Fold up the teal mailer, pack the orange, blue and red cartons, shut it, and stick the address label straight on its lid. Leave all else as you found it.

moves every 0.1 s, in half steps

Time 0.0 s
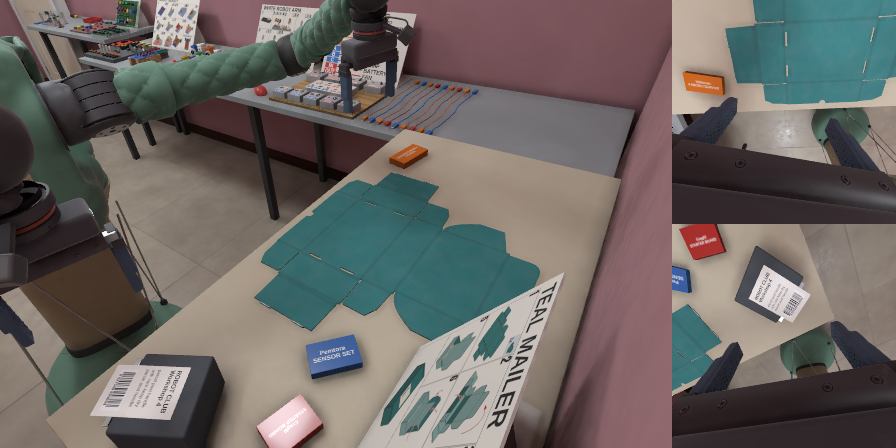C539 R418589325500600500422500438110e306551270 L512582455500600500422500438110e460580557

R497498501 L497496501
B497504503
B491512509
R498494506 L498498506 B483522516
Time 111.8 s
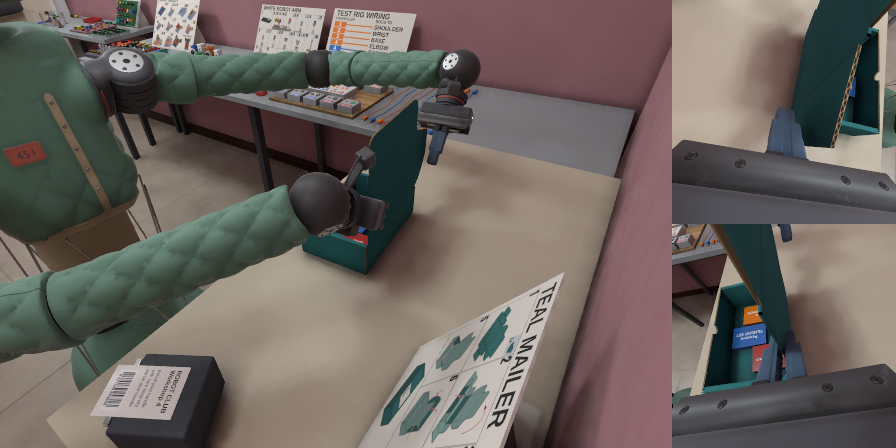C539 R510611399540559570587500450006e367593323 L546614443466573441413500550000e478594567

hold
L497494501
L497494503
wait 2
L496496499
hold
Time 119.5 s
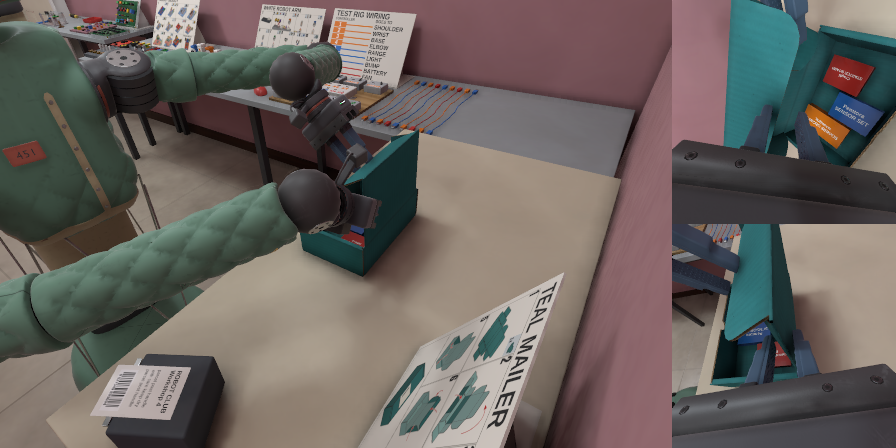C539 R506608396541559569586500450033e363592320 L505598422556575465436566539031e481586563

R470498442497500503500 L478416510537500556500
R488530448492502506476 L507418492536502558511
R512564468487502506500 L535446476536502558500e538472376
R531588489485504508471 L553476465537500556508
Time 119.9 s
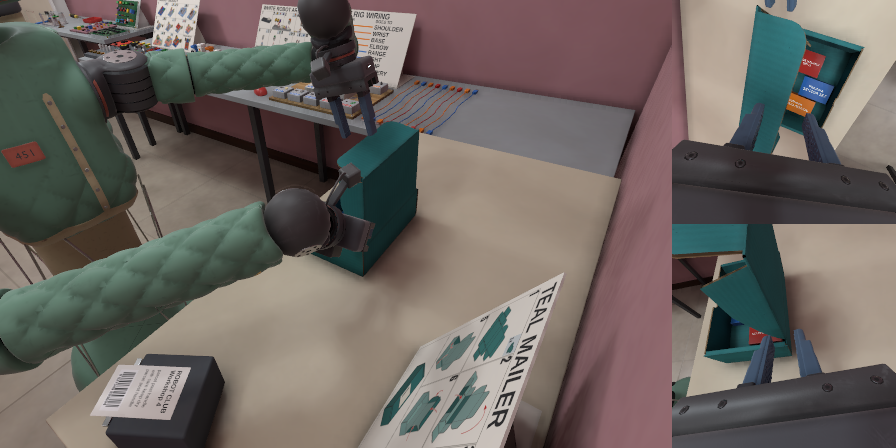C539 R504615386539564566586500449021e360591317 L507583421518598488417521552048e489580543

R536588514489504507500 L555502465531500548500
R533578528492502504494 L543516472524500537500
R525552533e543526543 L519508485515500519500e504436470
R517532533e534520536 L501496496e499444496
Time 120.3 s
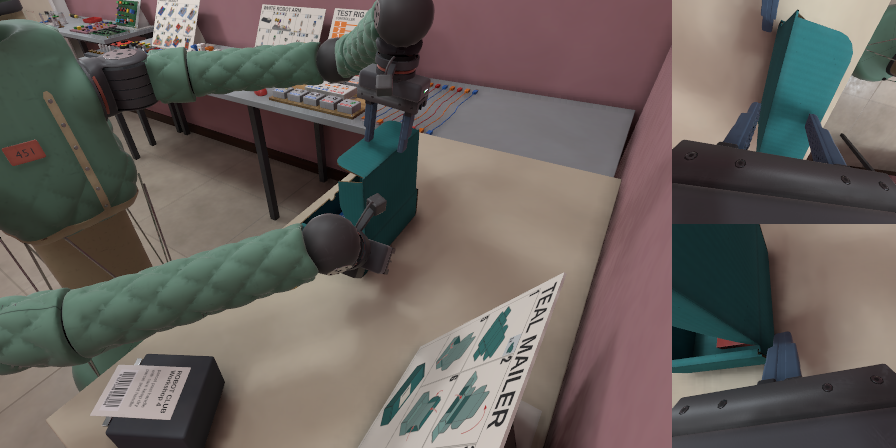C539 R512633391537569562585500448000e368596325 L517586415489599506416487553056e492573527

R506512519
hold
hold
hold
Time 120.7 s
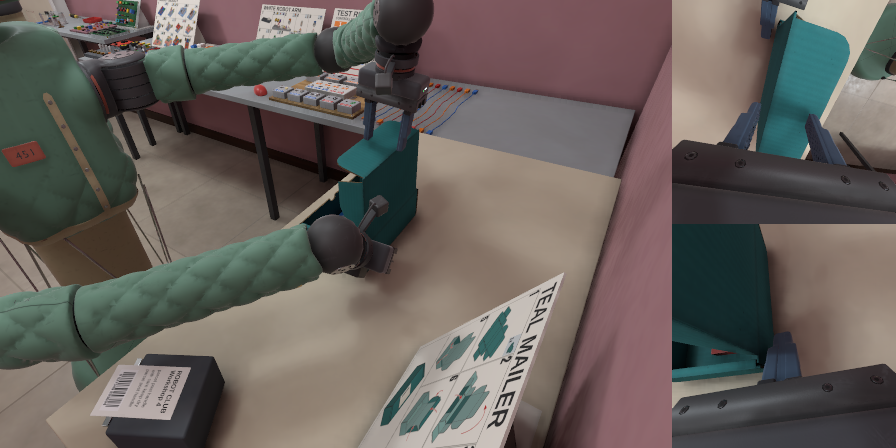C539 R513635393538569561585499448000e369597326 L516585415489599506416488553056e492570528

hold
hold
L496494501
hold
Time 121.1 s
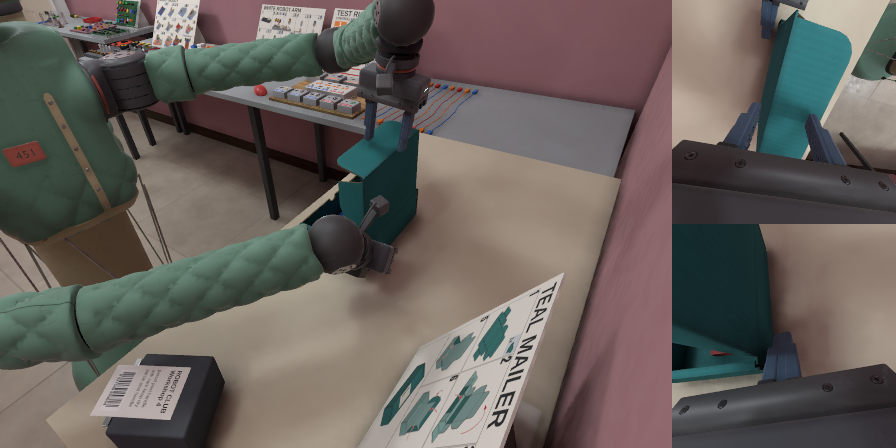C539 R513635393538569561585499448000e369597326 L516585415490599506416488552056e492570528

R497496501
hold
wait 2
R487498502500508500500 L494514498500506500497e501496492
R478500503500512500500 L493530496500510500500e499494502
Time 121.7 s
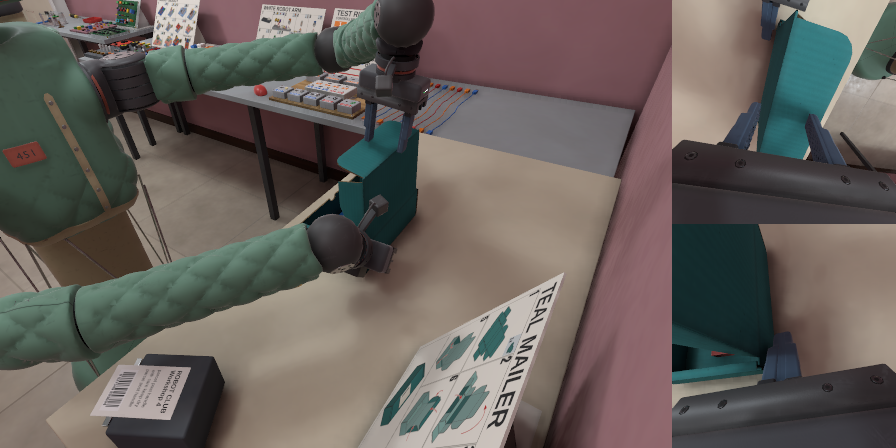C539 R512635393539570560584500446000e368597325 L516587415489599507417488554056e492570528

R481498500500508500500 L492528499500508500500e500496500
R489494501 L488524505e499498504
R492502504 L489522509498500499489e500508506
L489512509498500499488
